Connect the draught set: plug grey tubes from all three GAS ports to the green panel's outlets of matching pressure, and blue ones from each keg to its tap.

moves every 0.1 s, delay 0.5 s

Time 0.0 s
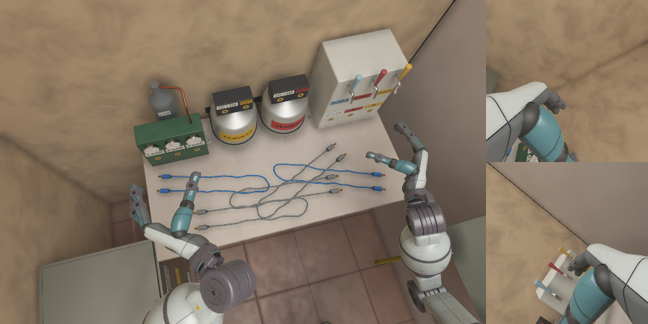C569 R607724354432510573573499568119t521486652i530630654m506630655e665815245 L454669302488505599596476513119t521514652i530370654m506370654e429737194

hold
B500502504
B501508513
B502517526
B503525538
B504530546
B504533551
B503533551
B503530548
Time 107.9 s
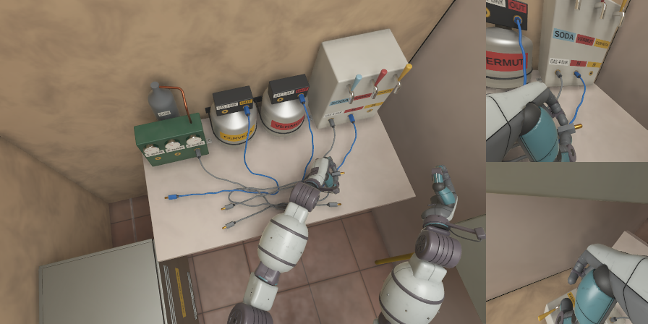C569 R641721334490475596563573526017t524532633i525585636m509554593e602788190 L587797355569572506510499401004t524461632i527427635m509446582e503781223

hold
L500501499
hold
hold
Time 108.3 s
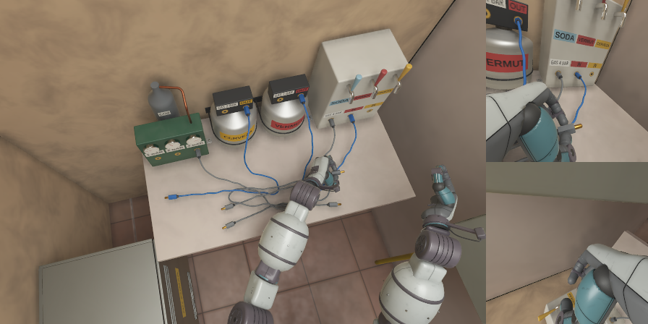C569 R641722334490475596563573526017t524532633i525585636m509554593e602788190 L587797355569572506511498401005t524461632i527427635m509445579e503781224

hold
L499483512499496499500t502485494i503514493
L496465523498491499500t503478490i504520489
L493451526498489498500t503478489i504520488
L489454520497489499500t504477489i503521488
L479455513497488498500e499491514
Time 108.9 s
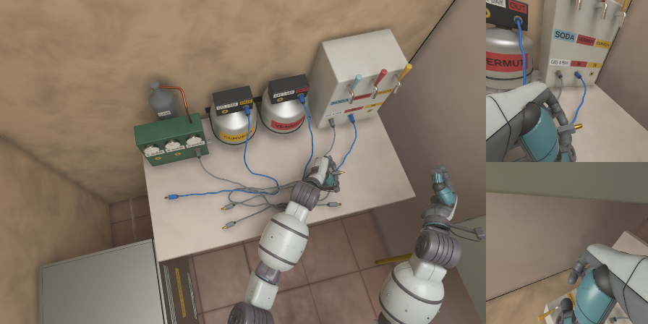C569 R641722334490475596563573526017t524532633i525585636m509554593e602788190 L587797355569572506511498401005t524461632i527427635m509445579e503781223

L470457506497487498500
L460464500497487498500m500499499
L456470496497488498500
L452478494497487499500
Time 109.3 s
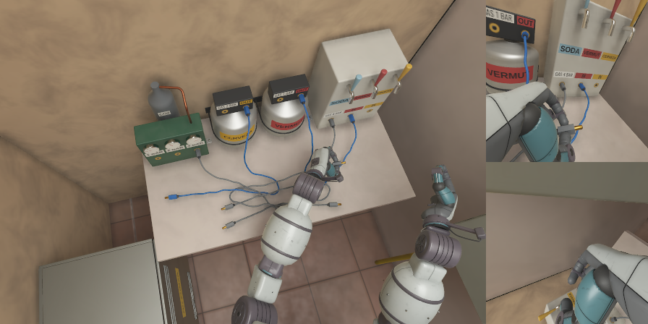C569 R641721334490475596563573526017t524532633i525585636m509554593e602788190 L586785362569571511520496402003t522460633i528428634m509445579e506779229

L450483492497487499500
L449489491496487498500t507477488
L447492491496486498500
L447494490496486498500e482499486
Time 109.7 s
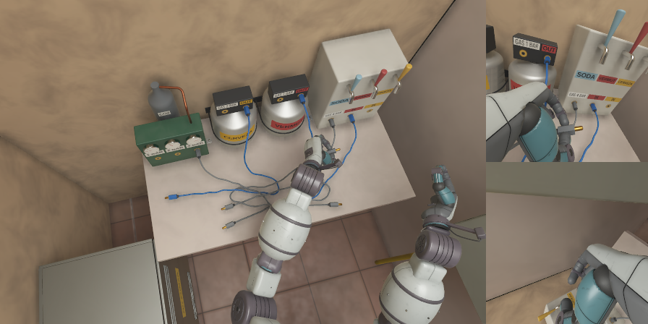C569 R641722334490475596563573526017t524532633i525585636m509554593e602788190 L575768366569570521537491407003t522459633i529429635m509445579e505776233

L447496490497486498500e481499485
L446498490497486498500
L447500489496486498500
L448501489496486498500
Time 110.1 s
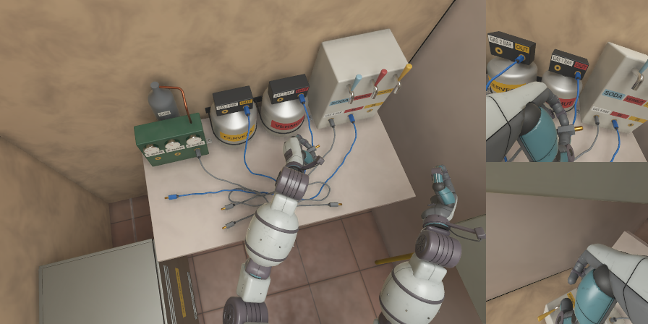C569 R641722334489475596563573526017t524532633i525585636m509554593e602788190 L554760363566569530553486416003t522459633i529429635m509444578e498776228

L448502490496485498500
L448503490496485498500
L448503490496486498500e487497489
L448505489496486498500e486497489
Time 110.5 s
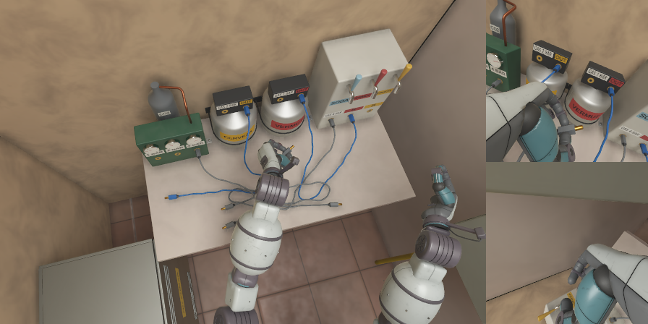C569 R641722334489475596563573526017t524532633i525585636m509554593e602788190 L532758360561568540568480429003t523460633i529429635m509444578e491776222

L447506490496485498500e489498490
L448508490496485498500e491499491
L449508490496486499500
L449510489496486499500
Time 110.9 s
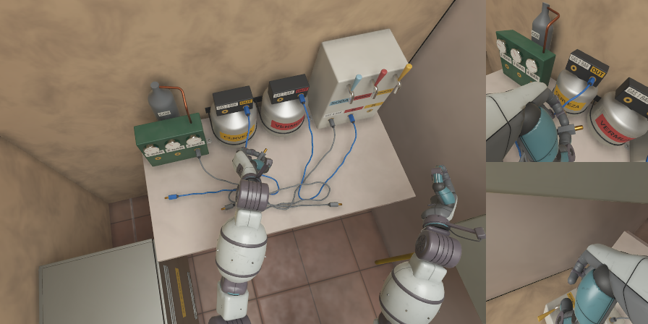C569 R641722334489475596563573526017t524532633i525585636m509554593e602788190 L510758356555568549580474446003t523460633i529429635m509444578e487776217

L449511490497486498500
L449514490497486498500
L450516490496487498500e492497493
L451517490496487499500e491496494
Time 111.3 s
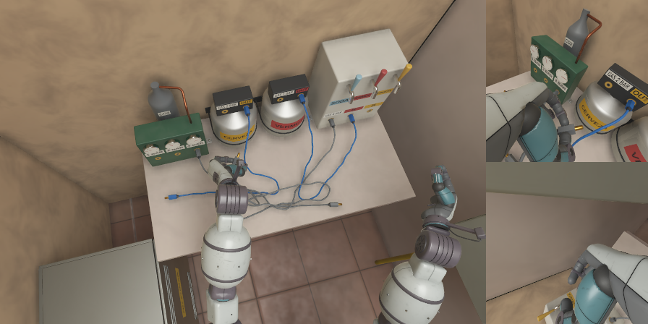C569 R641722334489475596563573526017t524532633i525585636m509554593e602788190 L488760352547569556588468465003t523460633i529429635m509444578e482775213

L451518491497487499500e493496496
L452521492497487499500t507477487i503520488e495498498
L453523494497488498500e496497500
L455527496497488498500e497497502
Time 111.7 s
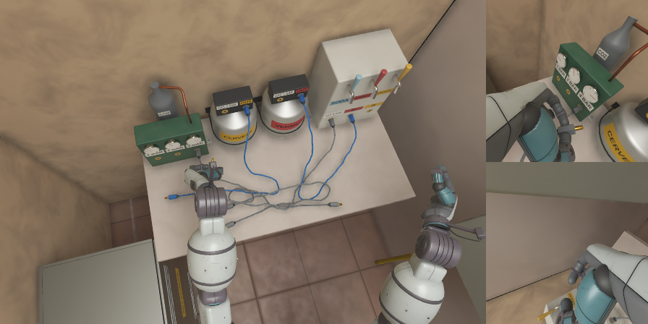C569 R641722334489475596563573526017t524532633i525585636m509554593e602788190 L466765348538570561592464484003t523459633i529429635m509444578e479775210

L456529499497488499500
L459533505497489500500
L463533513498489499500
L470528523498491499500
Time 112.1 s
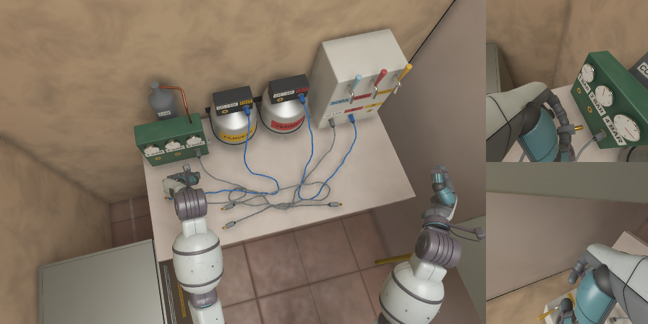C569 R641722334489475596563573526017t524532633i525585636m509554593e602788190 L446773345529572563592461502004t523460633i528428635m509444578e476774208

L477521530498493500500
L486513528499495501500
L492507521
L498502511
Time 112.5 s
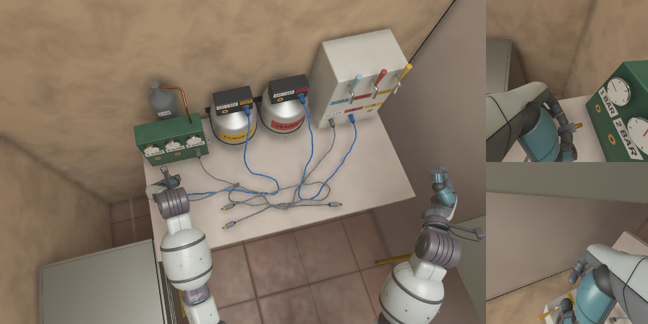C569 R641722334490475596563573526017t524532633i525585636m509554593e602788190 L427785344521574564589459518003t526459633i527428636m509444578e475772210

L500499504
Lt502479489i504519488
Lt502483492i503516491m500500499
Lt501487494i502512493m500499498
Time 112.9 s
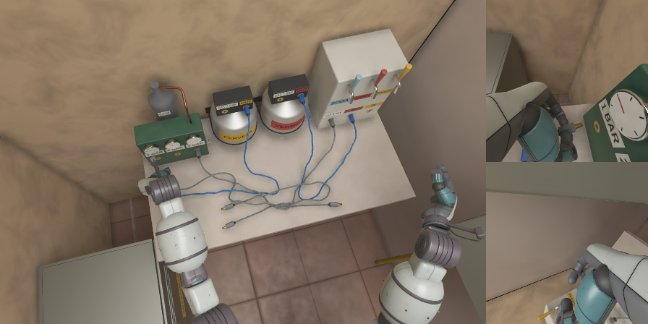C569 R641722334490475596563573526017t524532633i525585636m509554593e602788190 L416794354516575564586458528003t526459633i527428636m509444578e477767223

Lt502490496i502510495m500500499
Lt501489496
L500499501t501490496i502510495m500501501
Lt500492497i501507496m500501502
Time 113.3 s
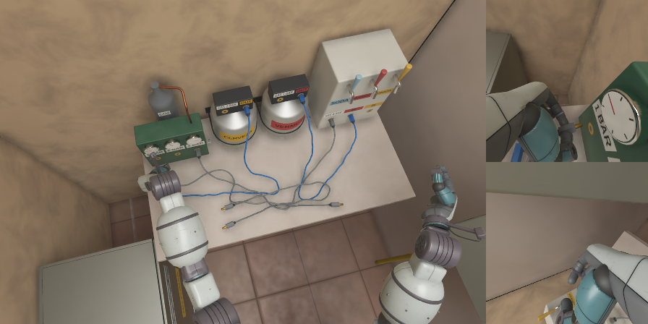C569 R641722334490475596563573526017t524532633i525585636m509554593e602788190 L416795357515575564586458529004t526459633i527428636m509444578e478765226

Lt501495498i501505497m500501503
Lt500497499i500504498m500501505
Li501504498m500501506
hold
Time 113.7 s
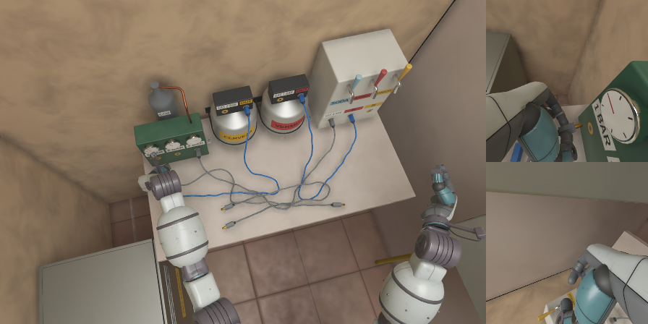C569 R641722334490475596563573526017t524532633i525585636m509554593e602788190 L416795357515575564586458529004t526460633i527428636m509444577e478765226

Lm500500504
Lt500496498
Lt500495498i501505498
L500500500499501500500
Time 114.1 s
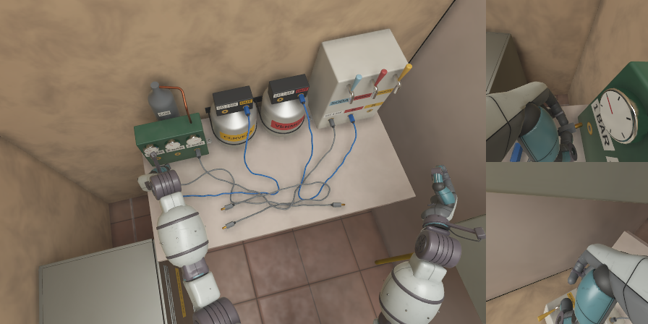C569 R641722334490475596563573526017t524532633i525585636m509554593e602788190 L416795358515575564586458529004t526460633i527427636m509445580e478765226

L500499500495504501500t500494498i501506497m500500499
L500498500491507502500
L499498501488509503500t500493498i501507497m500500498
L499499501488510504500e488482511
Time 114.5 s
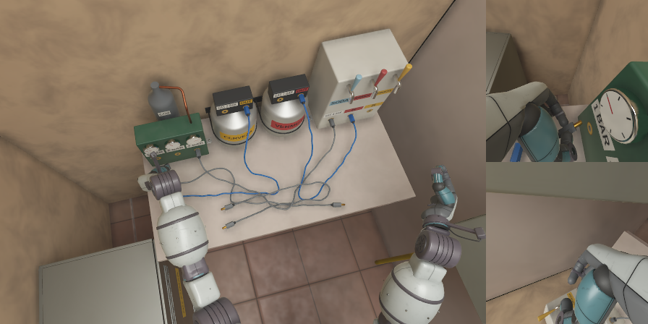C569 R641722334490475596563573526017t524532633i525585636m509554593e602788190 L416795358515575564586458529003t526460633i527428636m509445586e478765226

L500498501488510504500t500492497i501508496m500500497
L500498501488510504500t500491496i502509495
L500498501487510503500i502510495
L500498501488510503500t500490496
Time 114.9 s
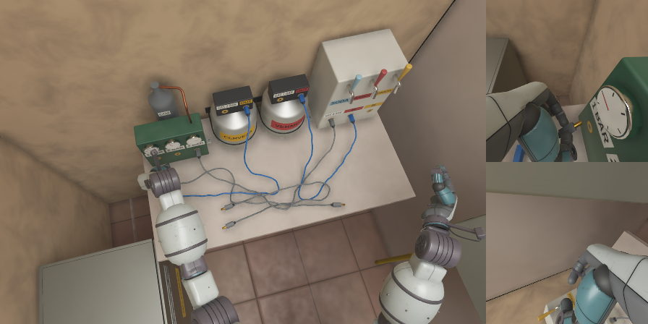C569 R641722334490475596563573526017t524532633i525585636m509554593e602788190 L416794357517579559588461527003t526460633i527428636m509445586e476763228

L500498501492506502500t500489495i501511494m500499498
hold
L500500500t501488495i502512494
Lm500500499
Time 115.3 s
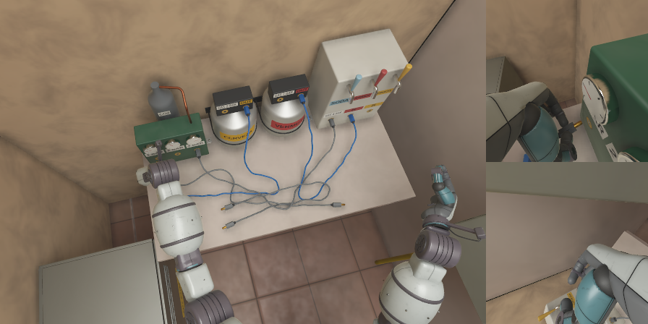C569 R641722334490475596563573526017t524532633i525585636m509554593e602788190 L416794357519589542593471520003t525459634i527428636m509445583e473756232

Lm500500498
hold
L500499502499499500500
L500497507498497501500
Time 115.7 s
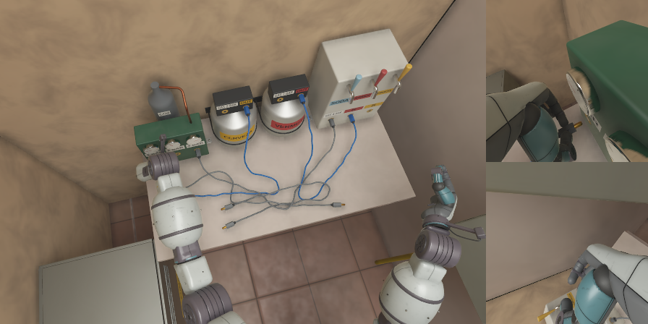C569 R641722334490475596563573526017t524532633i525585636m509554593e602788190 L416794357519594529596476515003t525459634i527428636m509444581e472751237

L500497511498495501500
L499501510
L498503506t501488494i503513492
L497500504
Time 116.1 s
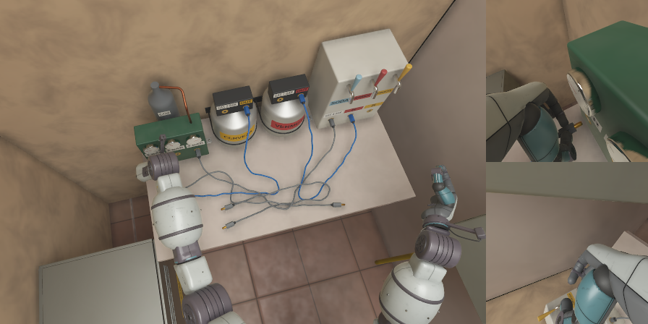C569 R641722334490475596563573526017t524532633i525585636m509554593e602788190 L416794357519594529596476515003t525459634i527428636m509444579e472751236

L498497504501500500500t500489495i502512493
L499496504502500500500
L500498504502499500500
Lt501487494i503514492
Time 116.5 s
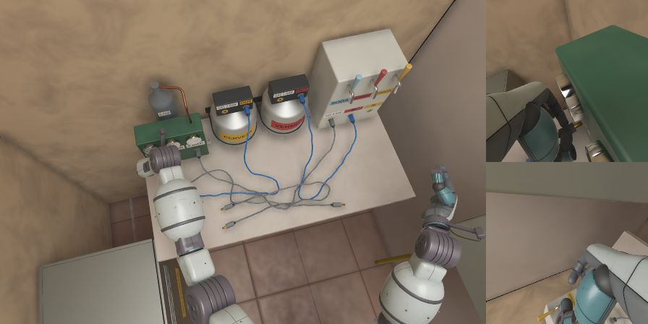C569 R642722334490475596563573526017t524532633i525585636m509554593e602788190 L416794360517594528595477520003t525459634i527428636m509444579e474748242

L500499503t502485493i504516490
Lt502482491i504518488
Lt502481490i501521486
Lt504481490i496521485
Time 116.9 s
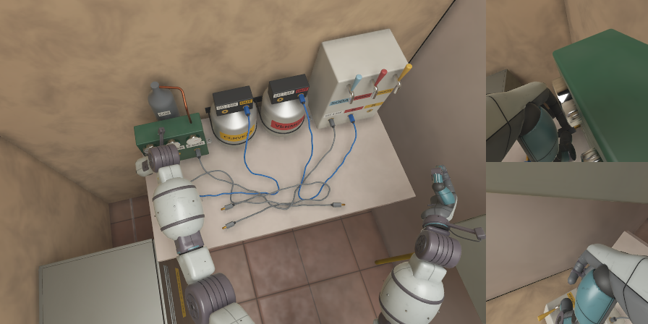C569 R641722334490475596563573526017t524532633i525585636m509554593e602788190 L415793362517594530595476520003t524459633i527428636m509444579e474747243

L501497502t506481490
L500498504t507480490i504522486m500500501
L499499507500500499500t507479489
L498499510500499499500
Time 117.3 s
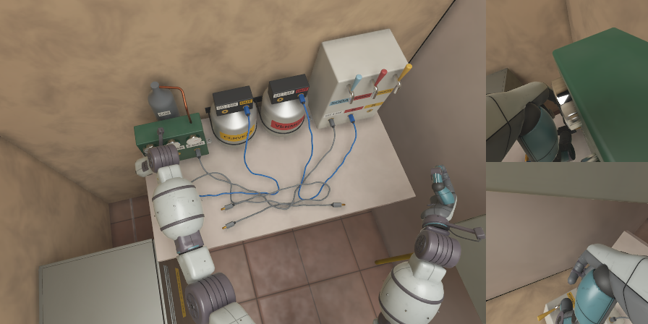C569 R641722334489475596563573526017t524532633i525585636m509554593e602788190 L414794362517594530595476521002t522458633i532428637m509444579e474747244

L498499511t507478488i505523485
L499499510500499501500
L499499509t506478487m500500499
L499499509501499500500
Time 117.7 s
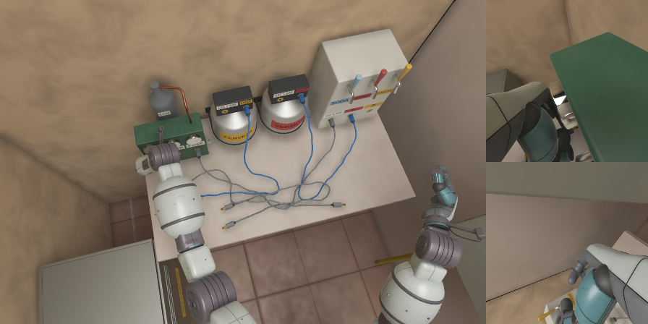C569 R642722334490475596563573526017t524532633i525585636m509554593e602788190 L415793363517594530595476521002t521458633i527428636m509444579e475746245

hold
hold
hold
L500501503500501500500t504488494i502513493
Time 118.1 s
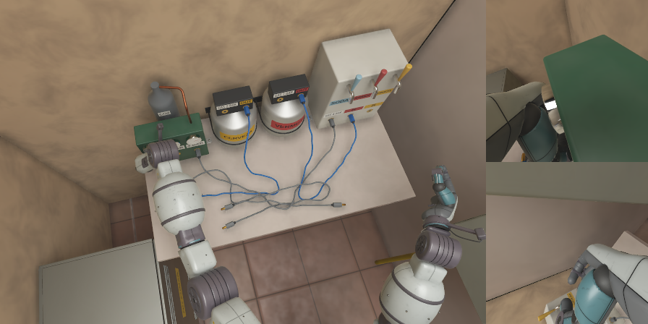C569 R641721334490475596563573526017t524532633i525585636m509554593e602788190 L414793365517594530594476523002t520458633i527427637m509444580e476743248

L501502499500503500500t500501500i500501500
L501502498500503500500i500499500
L502502497501502500500t500501500
L502502498506500501500t500501500i500499500
L502502498511498502500t500502500i500499500
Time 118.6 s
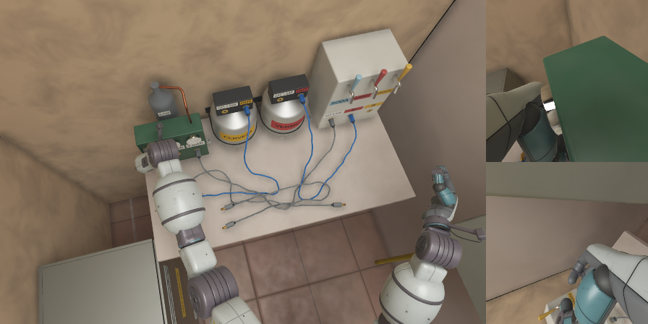C569 R641721333490475596563573526017t524532633i525585636m509554593e602788190 L414793365517594531594475524002t519457633i527427637m509444579e476743249

L501501498514496503500t500506500i499495499m500500501
L501501498515496503500t503509500i499490498m500501506
L501501499516496503500t504509501i499489498m500502509
L502501499515496503500t504504500i499494499m500502509e500521475
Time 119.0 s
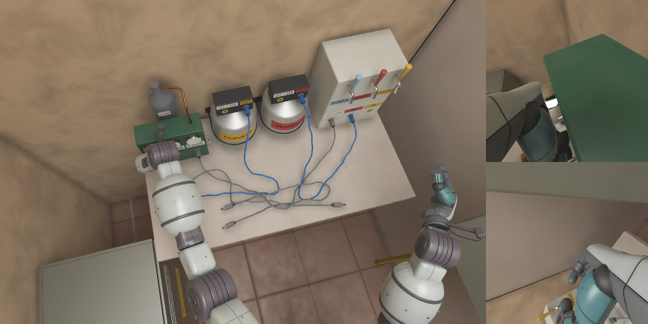C569 R641722334490475596563573526017t524532633i525585636m509554593e602788190 L414793365518593531595475520004t519459633i526426637m509444579e475745246

L501500500509498502500i500499500m500500507
Lm500499505
L499499501501500500500t501500500
L500501500m499500502
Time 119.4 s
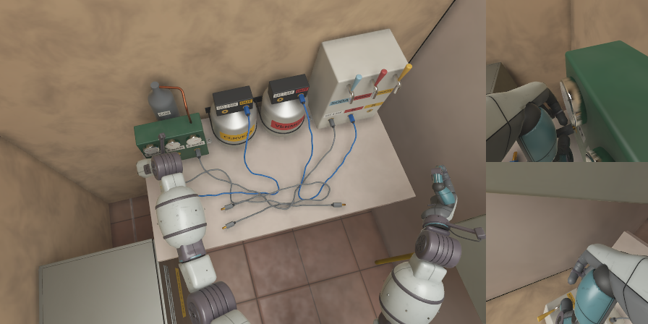C569 R641722334489475596563573526017t524532633i525585636m509554593e602788190 L415793364513587547595475520011t519464633i526421636m509445580e475754236

L500501499t501499500i500502500
L501502495502499501500t500495500i500505500
L502504491503498502500t501495498i501505498m500500499
L503507488504497503500t500499500i500501500m500500501
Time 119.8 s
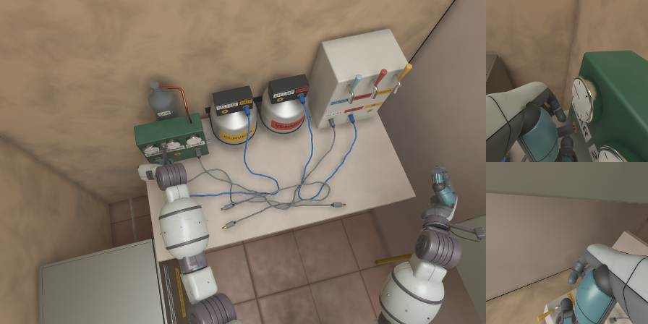C569 R641722334489475596563573526017t524532633i525585636m509554593e602788190 L415793365509580559595475520017t523468633i525415635m509446591e475760230

L502505489504497503500t500499500i500501500
L501505492t500497499i501506499m500500499
L500502497501499500500t500501500i500501500m500499500
Lt500501500i500501500
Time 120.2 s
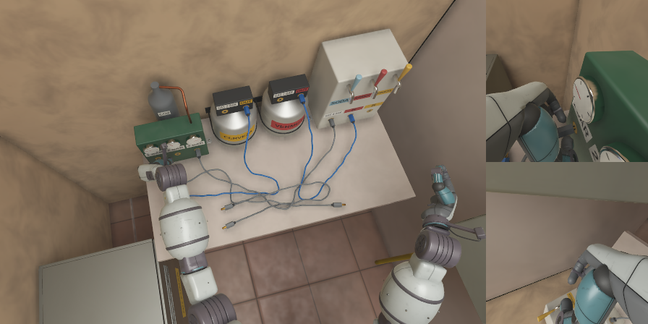C569 R641722334490475596563573526017t524532633i525585636m509554593e602788190 L415793364508580560595476520015t524467633i526417635m508446592e475761229

Lt500501501i500497501m500500501
Lt500499501
Lt500498501i500502501
Lt500495500i500504500
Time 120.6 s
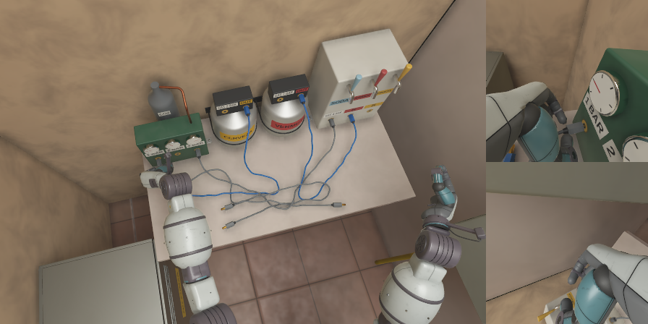C569 R641722334489475596563573526017t524532633i525585636m509554593e602788190 L415796360503577564595478522010t524464633i526421635m508446593e475766222

Lt500495500i500505500
Lt500501500i501505500
Lt500502500i500505500
Li500505500
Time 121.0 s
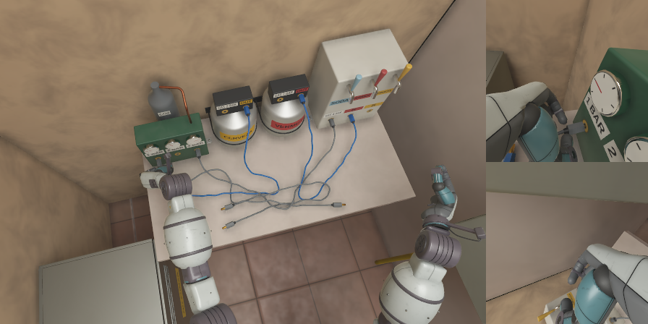C569 R641722334490475596563573526017t524532633i525585636m509554593e602788190 L415796360503577564595477523011t524464633i527421635m508446593e476766222

Lt500500499i500501500
Lt501493497i501505497m500500498
Lt502488495i502509494m500501496
hold
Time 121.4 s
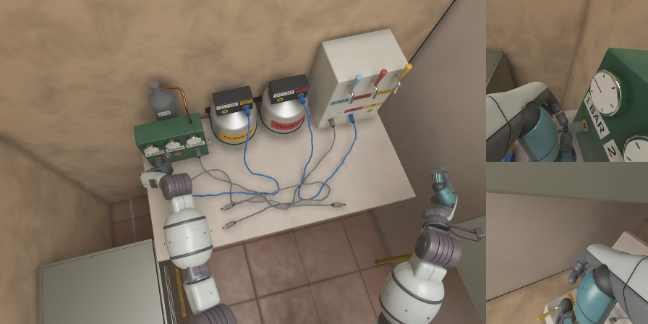C569 R641722334490475596563573526017t524532633i525585636m509554593e602788190 L415796360503577564595478523006t524461634i527426636m508446593e476766222

L500499501t502490497i502509496m500500496
L500496502m501500496
L499495504t502489496i502509496m501500496
L498495506t502487495i502511495m500500496
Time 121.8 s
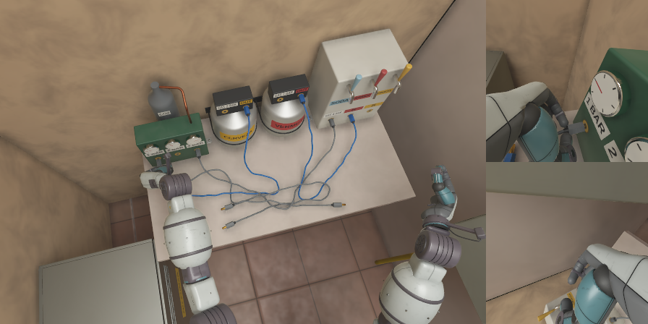C569 R641722334490475596563573526017t524532633i525585636m509554593e602788190 L415796360503577564595477523003t524461632i527429635m508446592e476766222

L498498508
L499500509t503486494i501512495m500499498
L499501511
L499500512t505485493i502513494
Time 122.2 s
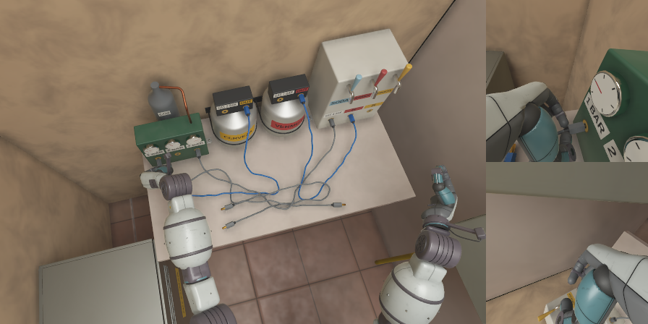C569 R641722334490475596563573526017t524532633i525585636m509554593e602788190 L415795360503577564595477523002t524460633i528430634m509446586e476766222

L498499513
L499500513
L499501513t506484493i502514494
hold
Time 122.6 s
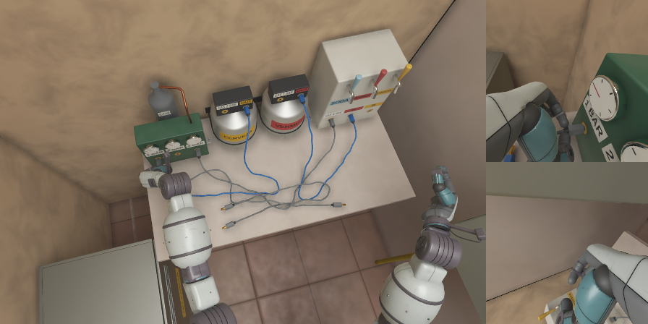C569 R641721333489475596563573526017t524532633i525585636m509554593e602788190 L415794360503577564595477523001t521459633i527430634m509446583e476765223

Lt507483492i503515493m500499499
hold
hold
L501503514t507481491i503516492m500500499
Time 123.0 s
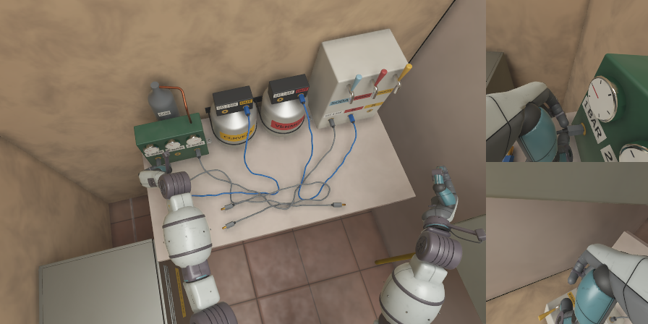C569 R641721333489475596563573526017t524532633i525585636m509554593e602788190 L414794361503577564595477523001t519459633i528430634m509445583e476765224

L501504516
L502502516
L504497513t508481490i503518491m500500499
L502495511
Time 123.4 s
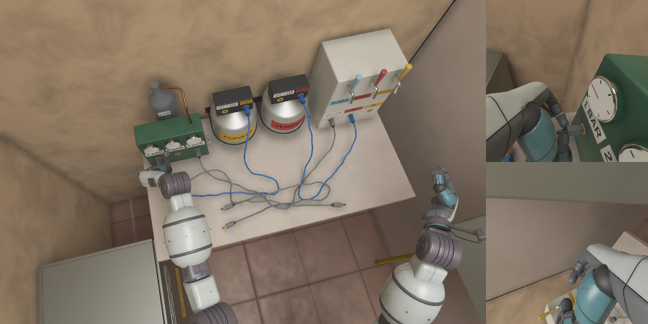C569 R641721333490475596563573526017t524532633i525585636m509554593e602788190 L414794361503576565595477523002t519459633i527430633m509445582e476765224

L499494511t509480490m500500499
L497496510
L497499510t510479490i504519490m500500499
L499499510
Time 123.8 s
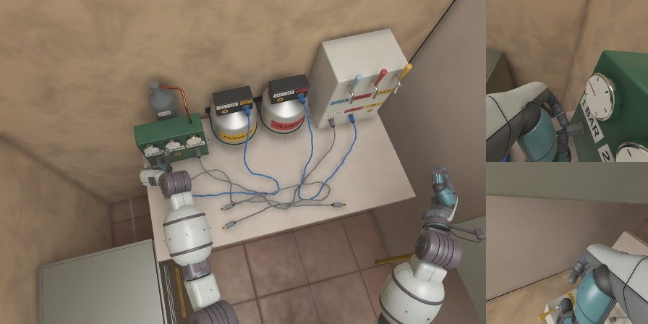C569 R641721333490475596563573526017t524532633i525585636m509554593e602788190 L414795362503576564595477523000t518458632i528430633m509445581e476765225

L501498511t510478489i504520489
hold
L501498511
hold
